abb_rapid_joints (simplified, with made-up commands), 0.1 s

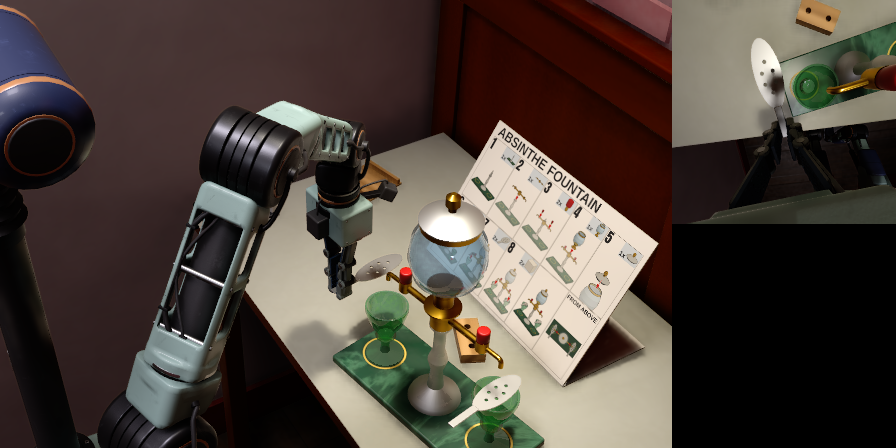R joints -20 25 24 103 -13 53 37, 403 303 152, 2 1 -100, 22 -97 0, 10. Torso joints 281. Base. Camera -74 -752 1222, 32 71 -63, 91 -41 0
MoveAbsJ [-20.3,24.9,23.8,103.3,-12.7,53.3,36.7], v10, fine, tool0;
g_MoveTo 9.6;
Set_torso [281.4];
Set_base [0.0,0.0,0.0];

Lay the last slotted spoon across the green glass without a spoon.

MoveAbsJ [-19.9,24.1,23.9,104.1,-12.4,53.2,36.3], v40, fine, tool0;
g_MoveTo 0.0;
